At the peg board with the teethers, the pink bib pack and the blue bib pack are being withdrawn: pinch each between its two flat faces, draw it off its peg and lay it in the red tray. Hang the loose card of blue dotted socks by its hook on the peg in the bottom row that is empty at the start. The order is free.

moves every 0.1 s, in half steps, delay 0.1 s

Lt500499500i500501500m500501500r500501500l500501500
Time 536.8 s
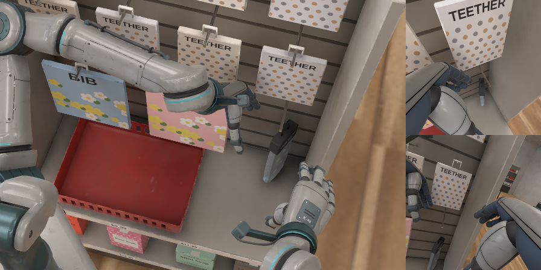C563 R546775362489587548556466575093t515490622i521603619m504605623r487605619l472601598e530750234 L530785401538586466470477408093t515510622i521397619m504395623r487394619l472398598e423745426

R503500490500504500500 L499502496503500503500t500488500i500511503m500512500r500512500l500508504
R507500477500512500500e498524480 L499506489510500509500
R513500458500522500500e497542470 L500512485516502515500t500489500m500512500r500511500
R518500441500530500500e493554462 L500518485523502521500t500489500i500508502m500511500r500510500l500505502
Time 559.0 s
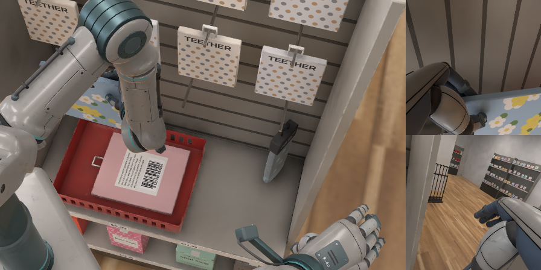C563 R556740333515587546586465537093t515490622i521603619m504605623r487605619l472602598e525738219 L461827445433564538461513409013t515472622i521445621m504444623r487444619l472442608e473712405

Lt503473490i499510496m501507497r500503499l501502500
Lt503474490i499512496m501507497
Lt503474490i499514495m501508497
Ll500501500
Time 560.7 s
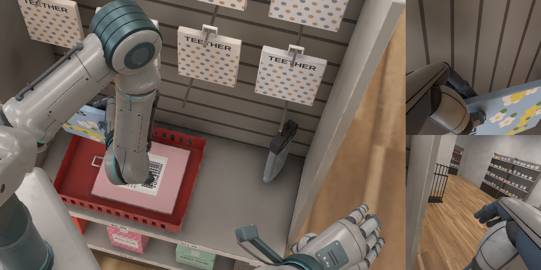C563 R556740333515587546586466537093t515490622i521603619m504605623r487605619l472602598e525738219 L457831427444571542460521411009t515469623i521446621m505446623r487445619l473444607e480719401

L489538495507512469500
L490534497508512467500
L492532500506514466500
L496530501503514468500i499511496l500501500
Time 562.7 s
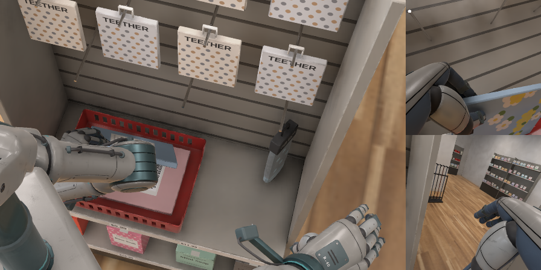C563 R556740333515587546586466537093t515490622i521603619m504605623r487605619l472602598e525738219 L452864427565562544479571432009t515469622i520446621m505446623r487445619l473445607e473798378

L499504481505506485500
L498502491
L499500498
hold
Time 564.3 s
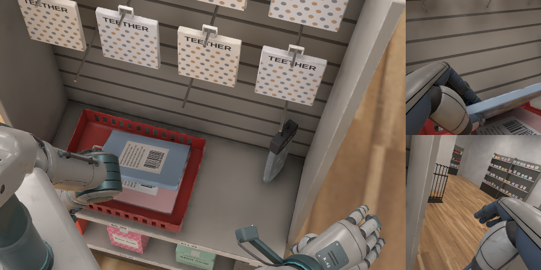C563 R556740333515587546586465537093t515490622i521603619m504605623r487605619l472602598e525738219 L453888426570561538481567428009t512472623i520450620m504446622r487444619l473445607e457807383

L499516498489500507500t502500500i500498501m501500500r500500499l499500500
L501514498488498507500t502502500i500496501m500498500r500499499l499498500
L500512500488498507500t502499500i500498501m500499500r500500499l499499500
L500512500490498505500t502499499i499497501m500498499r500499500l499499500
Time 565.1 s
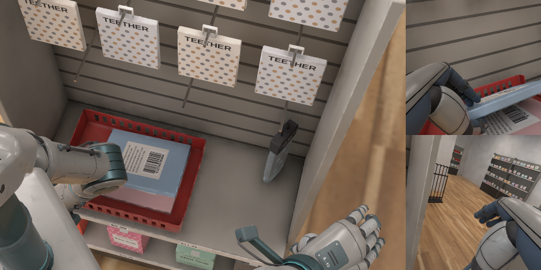C563 R556740333515587546586465537093t515490622i521603619m504605623r487605619l472602598e525738219 L453894425563571532478555420033t514481622i520434623m504431623r487432620l472431608e459804387

L500508500493500504500i501492500m500495500r500492500l500494499
L499508498493498504500t502508499i500491499m500495500r500493500l500493499
L501508498494498505500t501507499i500494499m500496500l500496499
L500510500494498507500t501508499i500494500m500495500r500496500
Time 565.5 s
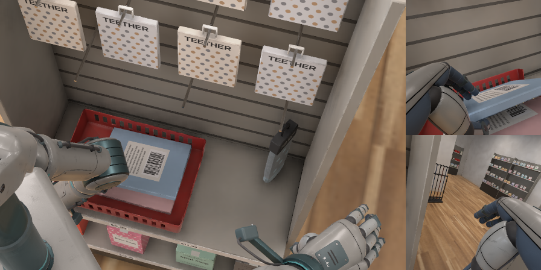C563 R556740333515587546586465537093t515490622i521603619m504605623r487605619l472602598e525738219 L452895425561574529477551417045t516484621i521425623m504424623r487422619l473423607e460804389

L500510500494498507500t500509499i500493500m500494500r500494500l500495499
L499508498493498504500t499507500
L499508498493498504500t499507500i500494500m500494500r500494500l500495499
L500510500494498507500t499501501l500496499
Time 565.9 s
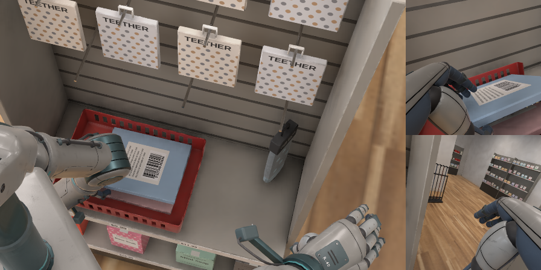C563 R556740333515587546586465537093t515490622i521603619m504605623r487605619l472602598e525738219 L452898424557578525477545414064t516495621i521416623m504417623r487416619l473417606e460802391

L500510500494498507500t499499501i500495500m500494500r500495500l499494498
L501510498493498504500
L499510498493498504500t499501501i500495499m500495500r500495500l499494498
L501510498494498505500l500496499
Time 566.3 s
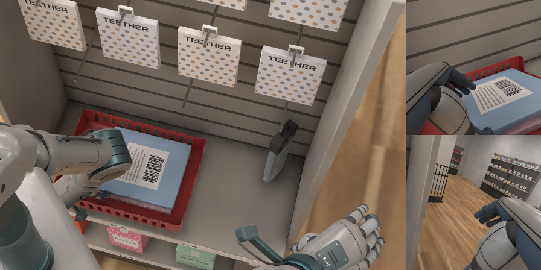C563 R556740333515587546586465537093t515490622i521603619m504605623r487605619l472602598e525738219 L452900424554581522477540411069t515495622i521411623m504411623r487411619l472411604e461801393

L500508500494500505500t500505500i500495499m500495500r500494500l500495498
L500508500494500505500
L499506498494498507500t500505500i500496499m500495500r500495500l500497498
L499496496494498505500i500497499m500496500
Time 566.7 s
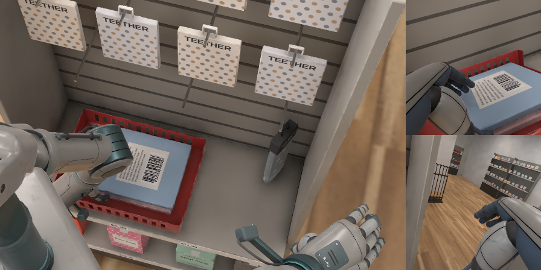C563 R556740333515587546586465537093t515490622i521603619m504605623r487605619l472602598e525738219 L452902423551584519476535409079t515500622i521406622m504406623r487405619l472405602e461800394

L499482496495500503500t500505500i500495499m500495500r500495500l500497498
L499472496m500496500
L497472495498500501500
L499482498
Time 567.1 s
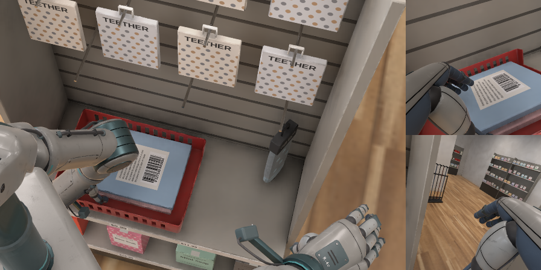C563 R556740333515587546586465537093t515490622i521603619m504605623r487605619l472602598e525738219 L452898422549586517476532408088t515504622i521401621m504401623r487400619l472402601e465796395

hold
hold
hold
L500480500t500495500i500504501m500505500r501506500l500504502
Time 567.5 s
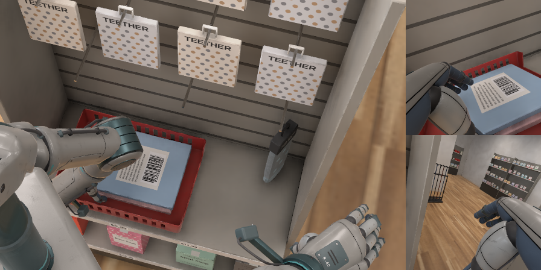C563 R556740333515587546586465537093t515490622i521603619m504605623r487605619l472602598e525738219 L452897422549586516476531408089t515505622i521401620m504400623r487399619l472402600e466795395

L501456502
L514440502499496496500t500495500i500504501m500505500
L529438502500492492500t500495500m500505500r500505500l500504502
L558450501498486485500t500495500i500502500m500505500
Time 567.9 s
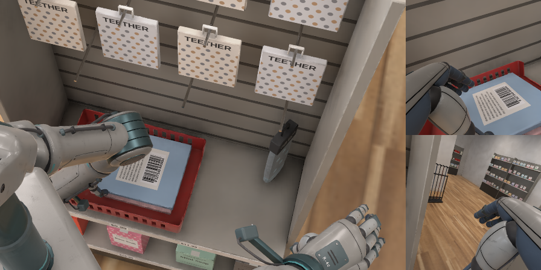C563 R556740333515587546586465537093t515490622i521603619m504605623r487605619l472602598e525738219 L455885422550585517479532407079t515499622i521405622m504406623r488406619l472406602e473788396

L584466498496480480500
L595474497497476476500i500504501e521450521
L597474498497476476500
L595472497497478476500
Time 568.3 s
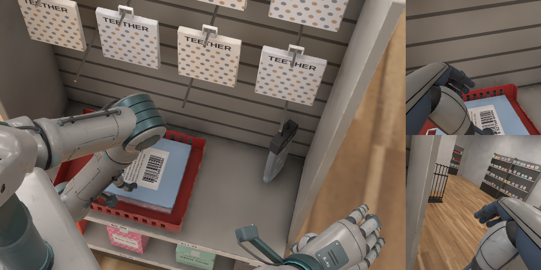C563 R556740333515587546586465537093t515490622i521603619m504605623r487605619l472602598e525738219 L472879422559577524498531405072t515496622i521408622m504409623r488408619l472409603e478779399

L595472497495478475500
L595470495494478477500
L597468496494478477500
L595468495494478477500
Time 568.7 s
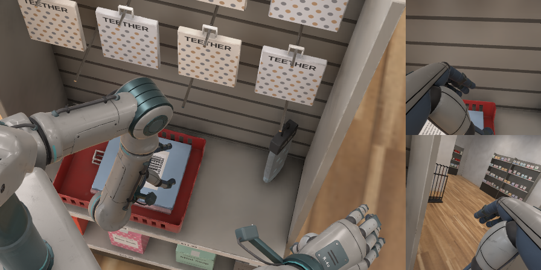C563 R556740333515587546586465537093t515490622i521603619m504605623r487605619l472602598e525738219 L495871421568566533521525406071t515495622i521409623m504409623r488408619l472409603e481769402

L595468497494478477500
L594466499494478477500
L595464497494478477500
L593464497494478477500
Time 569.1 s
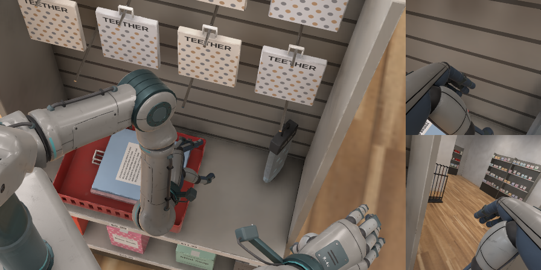C563 R556740333515587546586465537093t515490622i521603619m504605623r487605619l472602598e525738219 L516863421572556542541516410071t515495622i521409623m504409623r488408619l472409603e483764402

L591464496494478477500t500502500i500498500m500498500r500499500l500499499
L589462497494480479500
L580464497493482481500
L563472498494486484500
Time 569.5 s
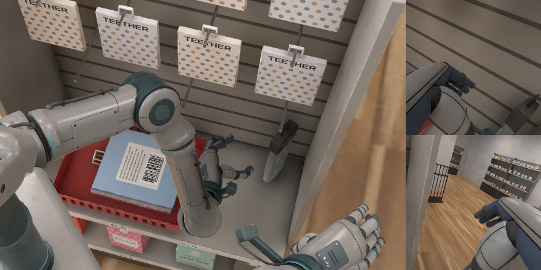C563 R556740333515587546586465537093t515490622i521603619m504605623r487605619l472602598e525738219 L535855421572546551556504418074t515497622i521408622m504408623r488408619l472408603e484763400

L542482498497490489500
L519492499
hold
L500500500
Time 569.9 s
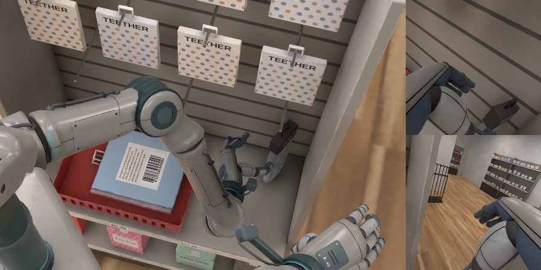C563 R556740333515587546586465537093t515490622i521603619m504605623r487605619l472602598e525738219 L541852421572544554560500420074t515497622i521408622m504408623r488408619l472408603e485763398

hold
L503500503
L516506511
L529514521
L539520529
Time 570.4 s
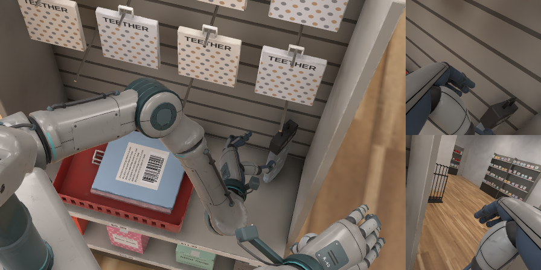C563 R556740333515587546586465537093t515490622i521603619m504605623r487605619l472602598e525738219 L544854423572543554560500420074t515497622i521408622m504408623r488408619l472408603e485765398

L545522532t500494500i500506501m500506500r500506500l500505502
L547520533t500488500i500512501m500512500r500512500l500510503
L545520530i500512501m500512500r500512500l500510503
L540518527498502501500t500492500i500511500m500512500r500512500l500510503
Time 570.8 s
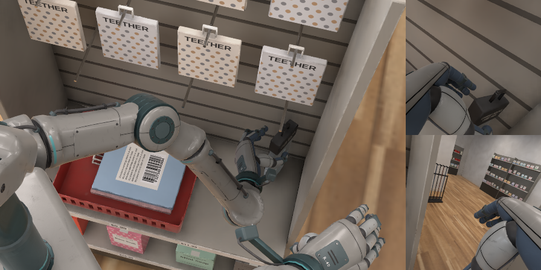C563 R556740333515587546586465537093t515490622i521603619m504605623r487605619l472602598e525738219 L553858430572543554560500420060t515490622i521416623m504415623r488415619l472414605e484772395

L530514519t500495500i500508500m500512500r500512500l500508502
L516506511t500496500i500508500m500512500r500512500l500508501
Lt500495500i500513500m500512500r500512500l500512501
L502500501t500493500i500514499m500511500r500510500l500511500
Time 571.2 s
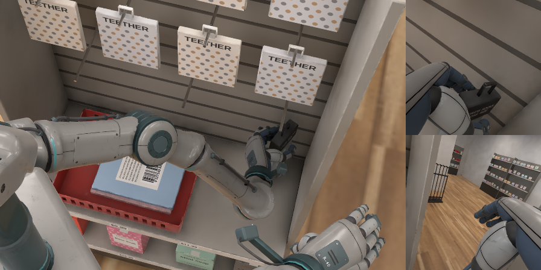C563 R556740333515587546586465537093t515490622i521603619m504605623r487605619l472602598e525738219 L558860434572544553560500420037t515482622i521428623m504431623r488431620l472427608e483779391

Lt500499500i500509500m500505500r500505500l500507500
Lt500496500i500507499m500506500r500505500l500505500
Lt500495500m500505500r500505500l500504500
Lt500494500i500504499m500506500r500505500l500504500
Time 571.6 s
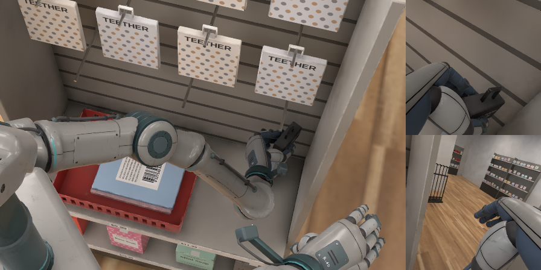C563 R556740333515587546586465537093t515490622i521603619m504605623r487605619l472602598e525738219 L558860434572544553560500420025t515479623i521438623m504439623r488439620l472435608e483779391

Lt500496499i500501500m500501499r500506500l500507500
Lt501485496i500506499m500503498l500506500
Lt502474491i499512496m501506496r500504499
Lt503468488i499517495m501509496r500506498
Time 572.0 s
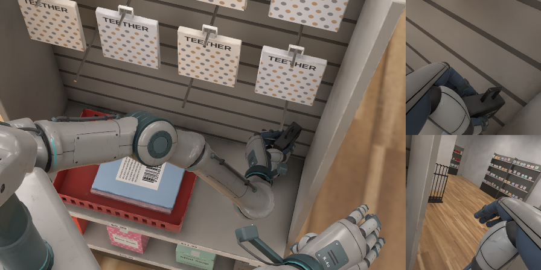C563 R556740333515587546586465537093t515490622i521603619m504605623r487605619l472602598e525738219 L558860434572544553560500420022t516476622i521439623m504440623r487442620l472442608e483779391

Lm501509496
Li500519494m500510496r501506498l500501500
Lr501506498
hold
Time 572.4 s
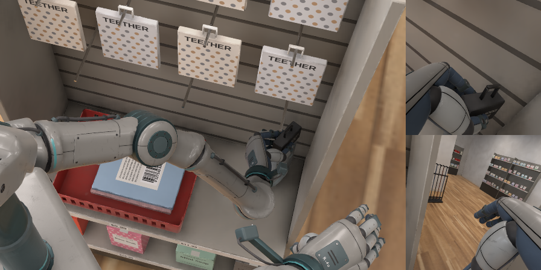C563 R556740333515587546586465537093t515490622i521603619m504605623r487605619l472602598e525738219 L558860434572544553560500420021t516476622i522439622m504441623r487443620l472443607e483779391

Lt501470488
L498496499
L493480496502500499500
L488462490502502499500
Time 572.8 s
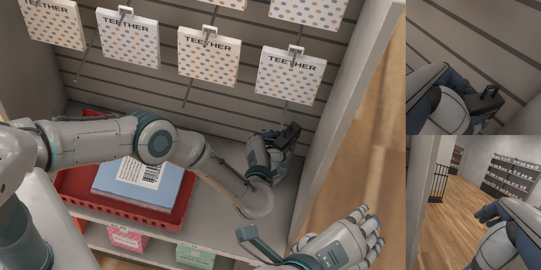C563 R556740333515587546586465537093t515490622i521603619m504605623r487605619l472602598e525738219 L558859433572544553560500420021t516476622i522439622m503441623r487443620l473443607e483777392

L485452479502510501500
L485448468500520500500
L486450462500528500500
L487454461500534500500
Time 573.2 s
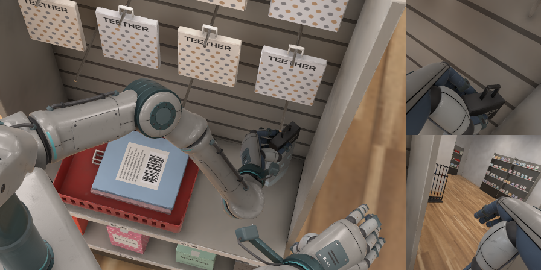C563 R556740333515587546586465537093t515490622i521603619m504605623r487605619l472602598e525738219 L555849428577544546551500414021t516476622i522439622m503441623r487443620l473443607e484765399

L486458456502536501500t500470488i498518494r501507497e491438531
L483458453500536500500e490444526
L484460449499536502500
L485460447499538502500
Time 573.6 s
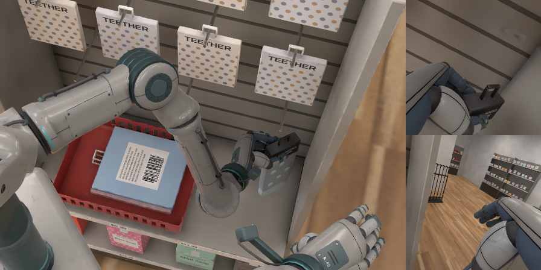C563 R556740333515587546586465537093t515490622i521603619m504605623r487605619l472602598e525738219 L552839415587544521523501403021t516476622i520439622m503441623r487444620l473443607e483748406

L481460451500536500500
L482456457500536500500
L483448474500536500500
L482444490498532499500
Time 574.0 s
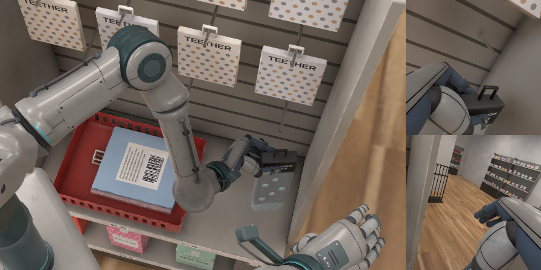C563 R556740333515587546586465537093t515490622i521603619m504605623r487605619l472602598e525738219 L548828405589544496495501400000t516461618i520450620m504445621r488448618l473443607e479735409

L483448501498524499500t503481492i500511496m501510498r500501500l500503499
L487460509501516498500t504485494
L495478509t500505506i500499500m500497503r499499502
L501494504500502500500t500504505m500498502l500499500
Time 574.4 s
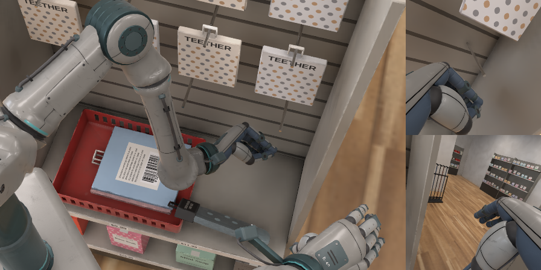C563 R556740333515587546586465537093t515490622i521603619m504605623r487605619l472602598e525738219 L545820406589544484482501402000t515457618i522450620m504451621r488449618l473446607e473726413

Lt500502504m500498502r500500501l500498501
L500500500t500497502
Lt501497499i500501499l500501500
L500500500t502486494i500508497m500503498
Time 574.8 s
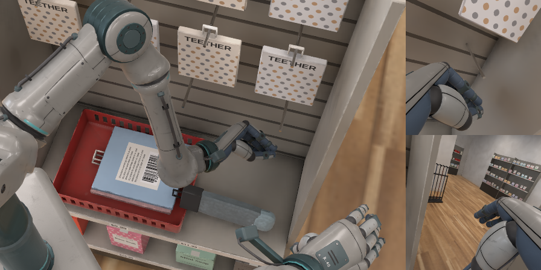C563 R556740333515587546586465537093t515490622i521603619m504605623r487605619l472602598e525738219 L545820406588544484482501402000t515459622i521447620m504449623r488449619l473445607e473726413

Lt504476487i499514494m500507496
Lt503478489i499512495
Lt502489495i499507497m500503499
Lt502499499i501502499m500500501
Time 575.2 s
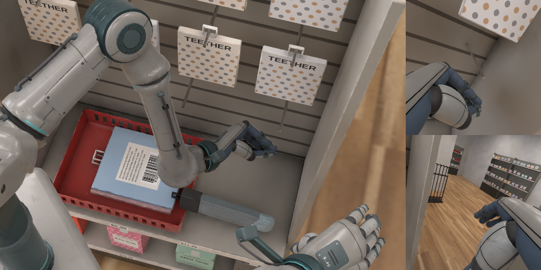C563 R556740333515587546586465537093t515490622i521603619m504605623r487605619l472602598e525738219 L546820406588544484482501402000t514455620i521448620m504450622r488449619l473446607e473726413

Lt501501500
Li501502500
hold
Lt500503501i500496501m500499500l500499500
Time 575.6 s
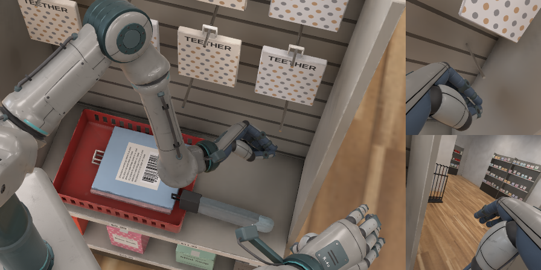C563 R556740333515587546586465537093t515490622i521603619m504605623r487605619l472602598e525738219 L546820406588544484482501402000t514458621i522448620m504450623r488449619l473446607e473726413

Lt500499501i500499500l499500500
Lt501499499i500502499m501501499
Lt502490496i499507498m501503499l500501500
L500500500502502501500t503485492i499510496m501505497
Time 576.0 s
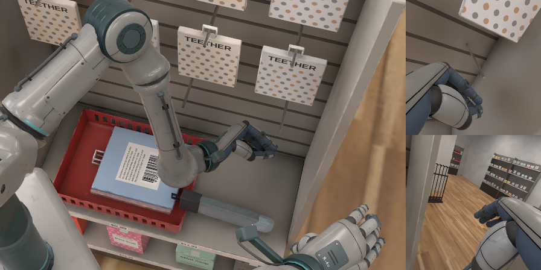C563 R556740333515587546586465537093t515490622i521603619m504605623r487605619l472602598e525738219 L546820406588544484482501402000t515458621i522448620m504450623r488449619l472446607e473726413

L498504499506506502500m500504498
L494510500514510502500t501491496i499506498m500503499
L489514501520516502500t501496498i500502499m500499500r500498500l500498500
L489518501526520504500t500504500i500496501m500494500r500494500l500494501
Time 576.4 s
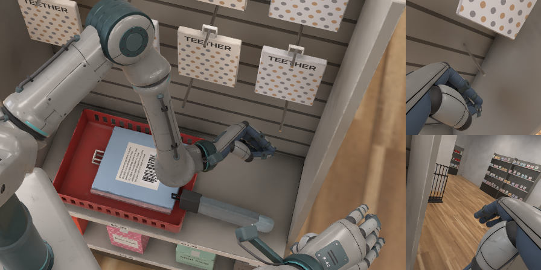C563 R556740333515587546586465537093t515490622i521603619m504605623r487605619l472602598e525738219 L545821406587546483477508403000t515456620i522448620m504450622r488449619l473447607e474726412

L487522500528522504500t500509502i501492502m500491501r500493500
L484524499528522504500t500509501i501491502m500491500r500493500l500493501
L480526498528522504500t500508501i499493501m500493500r500494500l500495500
L477532499529524502500t500506501i499494501m500494500r500494500l499493500
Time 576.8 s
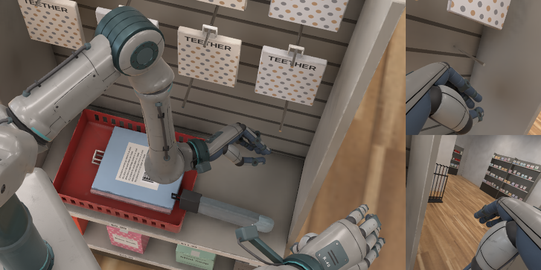C563 R556740333515587546586465537093t515490622i521603619m504605623r487605619l472602598e525738219 L541827406582554479459528413011t514465621i523439622m504440623r488440619l473439608e479729408

L475536501529524502500l500495500
L472540502529522502500t500505500i500495500m500495500r500495500l500495500
L468544503529522502500t501503500i499498500
L462548501529524502500t501505500i499496500m500495500r500495500l500495500
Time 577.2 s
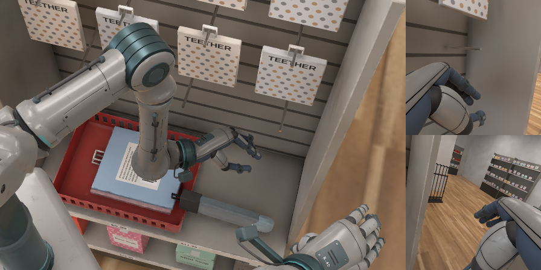C563 R556740333515587546586465537093t515490622i521603619m504605623r487605619l472602598e525738219 L534836406577560478444545430021t514471622i521434623m504435623r488434619l473433608e483737405

L460552502529524502500
L457556504527522502500t500505500i500495500m500495500r500495500l500495500
L455558503527522500500
L453560505527524500500t500505500i500495500m500495500r500495500l500495500
